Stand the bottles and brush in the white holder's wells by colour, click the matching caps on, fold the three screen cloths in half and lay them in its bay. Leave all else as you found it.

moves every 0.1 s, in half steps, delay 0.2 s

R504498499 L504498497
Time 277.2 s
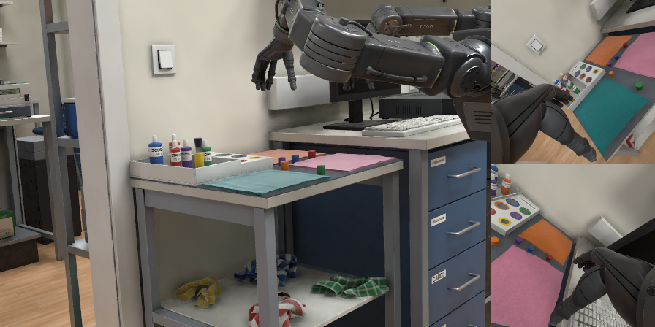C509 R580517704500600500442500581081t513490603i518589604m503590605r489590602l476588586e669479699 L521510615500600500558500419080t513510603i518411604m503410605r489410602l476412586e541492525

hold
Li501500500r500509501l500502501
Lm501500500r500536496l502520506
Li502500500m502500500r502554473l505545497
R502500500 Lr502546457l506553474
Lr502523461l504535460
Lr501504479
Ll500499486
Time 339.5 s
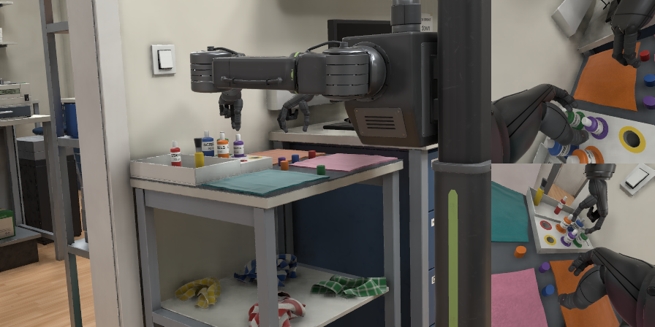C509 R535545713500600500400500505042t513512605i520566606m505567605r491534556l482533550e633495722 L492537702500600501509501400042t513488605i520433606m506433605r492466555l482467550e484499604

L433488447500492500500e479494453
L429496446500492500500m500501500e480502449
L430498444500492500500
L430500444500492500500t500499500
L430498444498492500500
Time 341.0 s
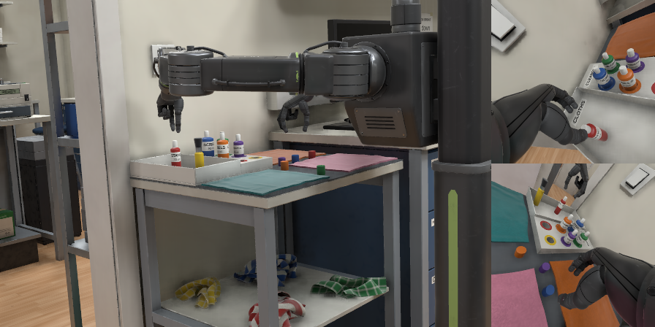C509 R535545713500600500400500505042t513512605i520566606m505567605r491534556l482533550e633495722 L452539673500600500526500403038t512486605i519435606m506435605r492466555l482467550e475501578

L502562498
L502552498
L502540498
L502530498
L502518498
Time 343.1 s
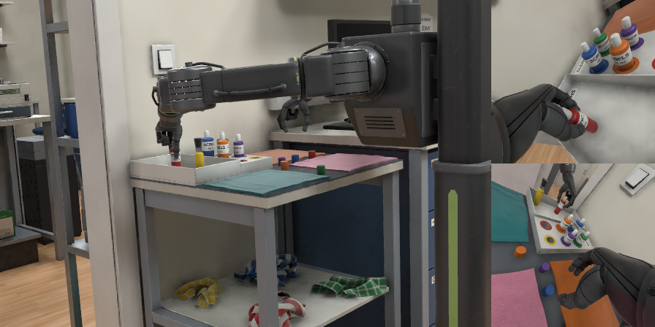C509 R535545713500600500400500505042t513512605i520566606m505567605r491534556l482533550e633495721 L452554672500600500526500403019t512477604i520445605m505445605r492466554l482467549e475508577

Lr500500498
Lr500500498l500500498
hold
Lr500500498l500500498
L502492498
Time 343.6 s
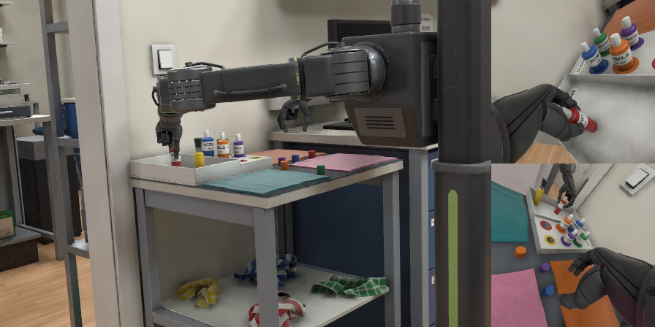C509 R535545713500600500400500505042t513512605i520566606m505567605r491534556l482533550e633495721 L452554672500600500526500403018t512476604i520446605m506445605r492466551l482467546e475508577

L502484498
L502468498r500499498l500499499
L502454500e499474504
L502436500
L504422499
L521424502r499499499l500499499
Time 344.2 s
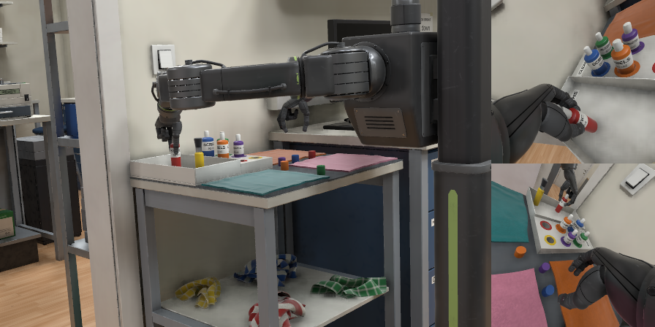C509 R535545713500600500400500505042t513512605i520566606m505567605r491534556l482533550e633495721 L452549672500600500526500403018t512476604i520446605m506445605r492465548l482466544e475505577

L540434507500504500500
L561456511500506500500
L576474514500508500500
L586490516500510500500
L591496518500510500500
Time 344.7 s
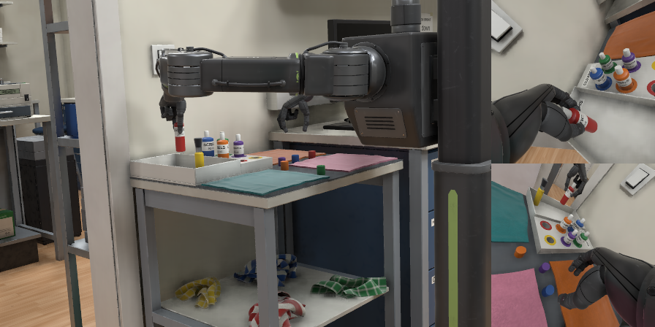C509 R535545713500600500400500505042t513512605i520566606m505567605r491534556l482533550e633495721 L458536674500600500524500403018t512476604i520446605m506445605r491465547l482465543e475500577

L591498518500512500500
L591498518500512500500e504488520
L591500518500510500500e504488522
L591500518500510500500
L586504516500510500500
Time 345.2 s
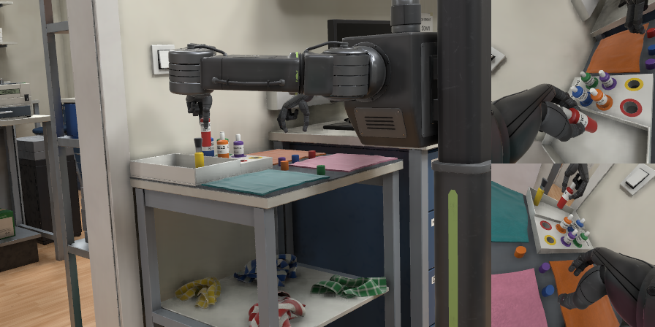C509 R535545713500600500400500505042t513512605i520566606m505567605r491534556l482533550e632495721 L476536678499600500516500401018t512476604i520446605m506445605r491465547l482465543e476498580

L580508515500510498500
L563522511500508498500
L544536506
L523542502
L510540500
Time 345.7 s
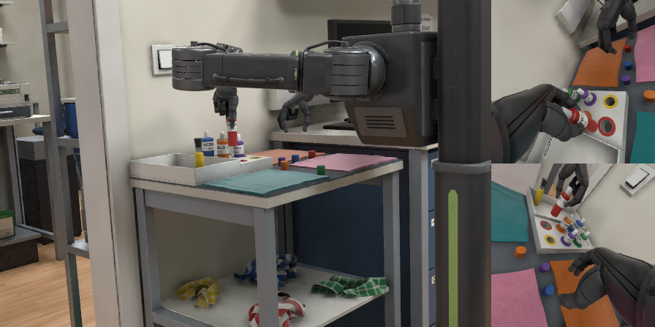C509 R535545713500600500400500505042t513512605i520566606m505567605r491534556l482533550e632494721 L492538681499600500510500401018t512476604i520446605m506445605r491465547l482465543e477499585

L504532499
L502522498t504476491r500499500
hold
hold
hold
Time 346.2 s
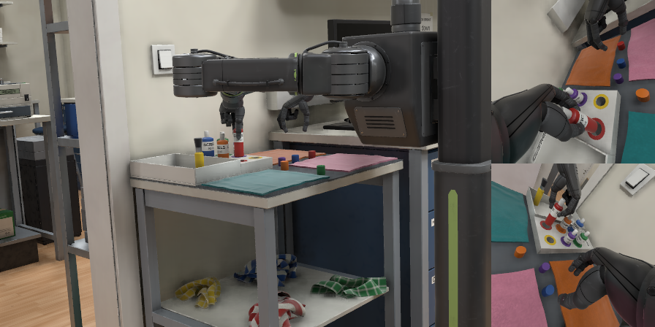C509 R535545713500600500400500505042t513512605i520566606m505567605r491534556l482533550e632494721 L494545682500600500510500400018t513476604i520446605m506445605r491464547l482465543e476502586

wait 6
L500500498
L499504496
L499508496
L501510494
L501512496
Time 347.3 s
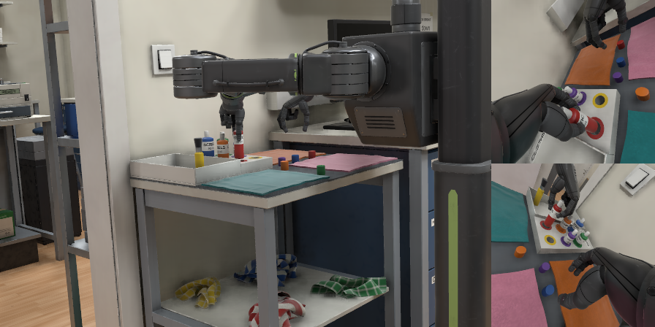C509 R535545713500600500400500505042t513512605i520566606m505567605r491534556l482533550e632494721 L494546681500600500510500400018t513477604i520446605m506445605r491464547l482465543e476502585

L501512496
L500512498
L500512498
L502514498
L502514498
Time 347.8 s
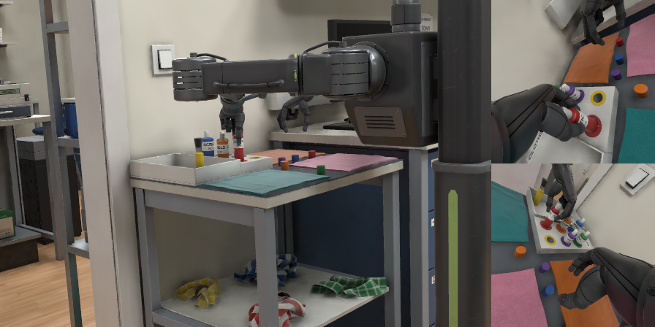C509 R535545713500600500400500505042t513512605i520566606m505567605r491534556l482533550e632494721 L494549681500600500510500400018t513477604i520446605m506445605r491464547l482465543e476504585

L502514498
L500512498
L500512498
L502512498
L502514498
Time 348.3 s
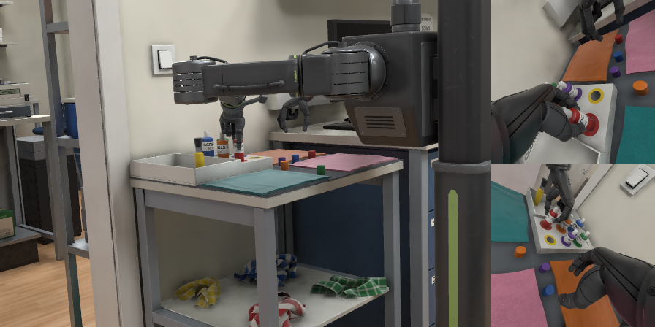C509 R535545713500600500400500505042t513512605i520566606m505567605r491534556l482533550e632494721 L494552681500600500510500400018t513477604i520446605m506445605r491464547l482465543e476505585

L502514498
L502512498
L502510498
L502508498
hold
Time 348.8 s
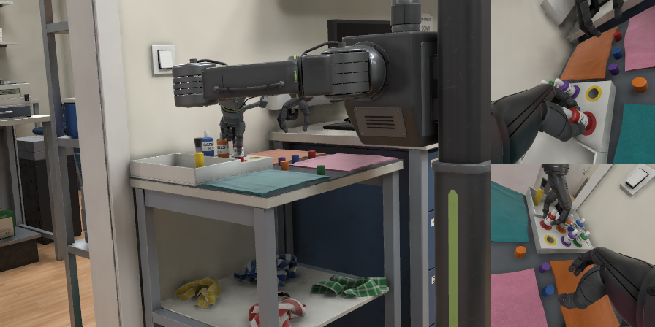C509 R535545713500600500400500505042t513512605i520566606m505567605r491534556l482533550e632494722 L494555681500600500510500400018t513477604i520446605m506446605r491464547l482465543e476507585

L500498500
hold
hold
hold
hold
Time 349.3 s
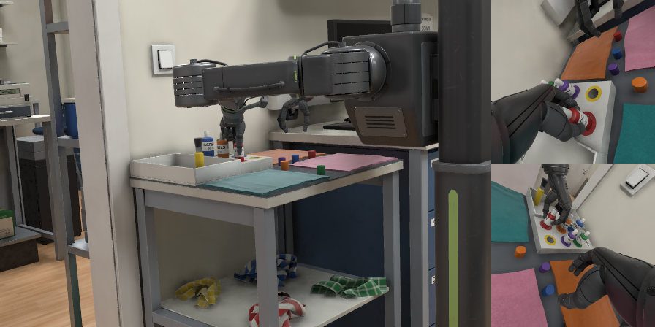C509 R535545713500600500400500505042t513512605i520566606m505567605r491534556l482533550e632495721 L494555681500600500510500400018t513477604i520446605m506446605r491464547l482465543e476507585

hold
Lt501487496i499507498m500505498
Lt500500499i500501500m500501500
Lt500501500i500499500m500499500
Lt500501500i500498500m500498500
Lt500501500i500497500m500497500
Lt500502500i500497500m500497500
Lt500508500i500492500m500492500r500502502l500502502
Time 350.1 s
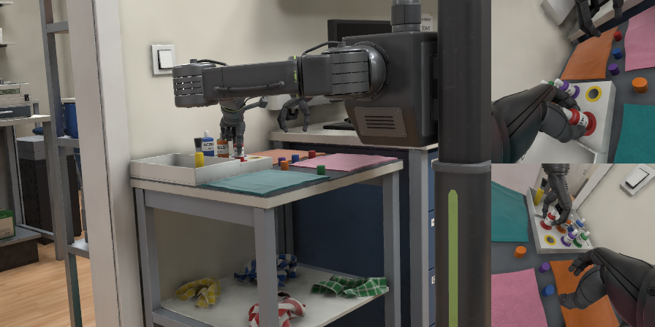C509 R535545713500600500400500505042t513512605i520566606m505567605r491534556l482533550e632494722 L494555681500600500510500400023t513480605i521444605m506443605r491464547l482465543e476507585

Lt500506500r500502503l500501502
Lr500502506l501502505
Li499498500l500500503
hold
Lr500500502l500500501
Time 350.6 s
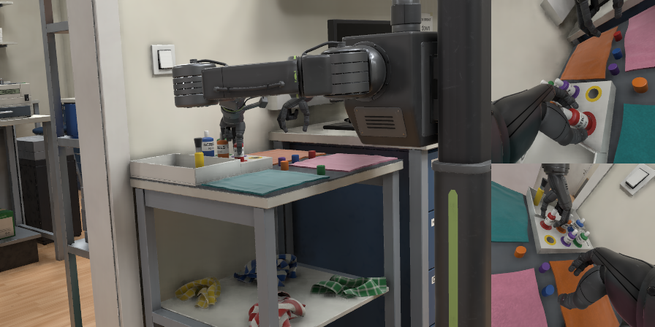C509 R535545713500600500400500505042t513512605i520566606m505567605r491534556l482533550e632494721 L494555681500600500510500400037t513486604i520436605m506436605r491466552l482467547e476507585

Lr500500502l500500501
hold
Ll500500501
Lr500500501
hold
Ll501500501
hold
L502492498
L502482498l500501501
L502466498
L502450498
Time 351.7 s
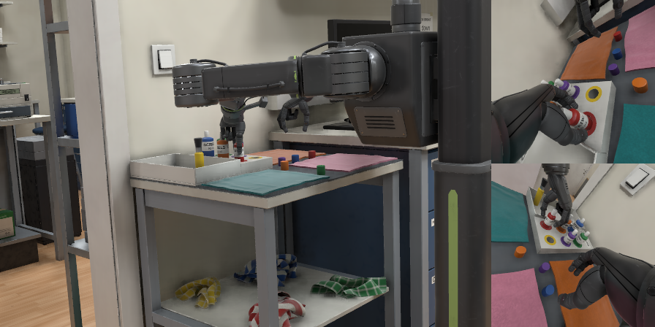C509 R535545713500600500400500505042t513512605i520566606m505567605r491534556l482533550e632494721 L494554681500600500510500400038t513486604i520436605m506436605r491466556l482467550e476506585

L502434498
L499422496
L494418491
L486422482500498500500t500499500
L473444466500496500500
